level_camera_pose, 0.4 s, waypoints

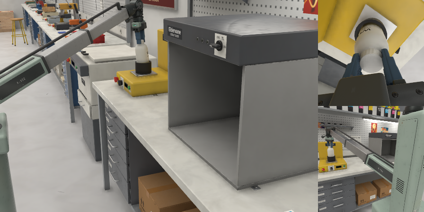R -118 360 2323, 10 100 3, -43 6 -90, 41. Camera 662, 0 32 95, 100 1 0
R470590831510600503457506410041

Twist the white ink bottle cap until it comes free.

R472590831504600500433503425031
